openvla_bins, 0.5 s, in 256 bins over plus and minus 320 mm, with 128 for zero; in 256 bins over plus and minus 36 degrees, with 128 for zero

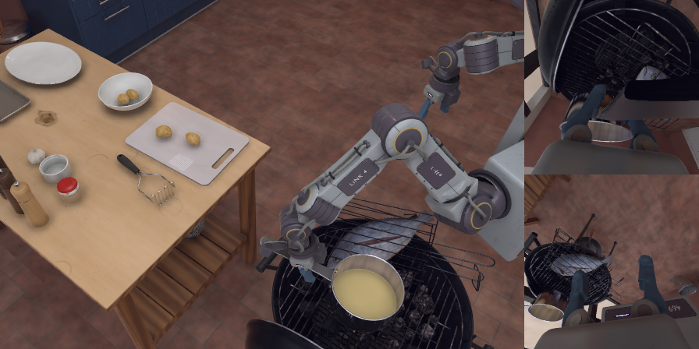R 444 -161 1191, 0 65 76, 87 -38 32, 72. L 114 222 1055, 26 69 67, 34 -72 61, 17. Base. Camera 1908, 0 -65 -76

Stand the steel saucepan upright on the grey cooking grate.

128 128 128 128 128 128 255 128 128 128 128 128 128 0 107 112 133
